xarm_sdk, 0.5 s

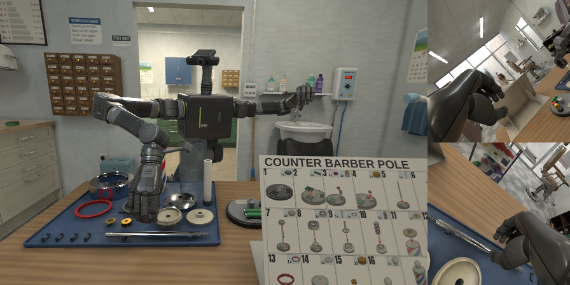R 576 -412 78, 0 0 -100, 90 -43 0, 22, tips 15 29 124, 21 65 125, 4 66 125, -12 66 122, -28 68 109. L 443 268 365, 48 -51 -71, -39 60 -69, 16, tips 15 -31 124, 21 -62 125, 4 -62 126, -12 -62 122, -28 -65 109. Base. Camera 1103 -506 397, -87 45 -22, 46 89 2
right.set_servo_cartesian([576.4, -411.8, 78.3, 180.0, -0.3, 64.8])
right.set_gripper_position(193)
right.move_thumb(15.4, 28.5, 124.2)
right.move_index(21.0, 65.0, 125.4)
right.move_middle(4.1, 65.6, 125.3)
right.move_ring(-12.3, 66.3, 122.0)
right.move_little(-27.5, 68.0, 109.3)
left.set_servo_cartesian([442.5, 267.9, 365.3, -135.8, 5.1, -141.9])
left.set_gripper_position(139)
left.move_thumb(15.2, -31.4, 124.4)
left.move_index(20.9, -62.0, 125.4)
left.move_middle(4.1, -62.3, 125.7)
left.move_ring(-12.4, -62.3, 121.7)
left.move_little(-27.7, -65.1, 109.4)
base.move(0.0, 0.0, 0.0)

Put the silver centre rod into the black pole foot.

right.set_servo_cartesian([577.6, -412.6, 30.6, 180.3, 0.1, 64.8])
right.move_thumb(15.2, 28.6, 124.2)
right.move_index(21.0, 64.8, 125.3)
right.move_middle(4.1, 65.7, 125.3)
right.move_ring(-12.4, 66.9, 122.0)
right.move_little(-27.5, 68.6, 109.2)
left.set_servo_cartesian([442.6, 267.9, 365.3, -135.7, 5.1, -141.9])
left.set_gripper_position(140)
left.move_thumb(15.3, -31.4, 124.4)
left.move_index(20.9, -62.5, 125.6)
left.move_middle(4.1, -62.5, 125.8)
left.move_ring(-12.4, -62.2, 121.8)
left.move_little(-27.7, -65.4, 109.5)
